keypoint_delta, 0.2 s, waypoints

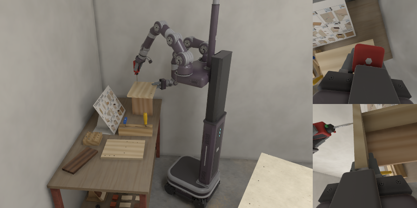R -30 877 2095, -90 1 -44, 0 100 2, 22. L -171 714 2107, -35 90 24, 54 -2 84, 46. Base. Camera 1908, 0 45 89, 100 0 0

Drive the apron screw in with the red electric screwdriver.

R501500500500520500500475498 L499502501494499492504499509 B500500500
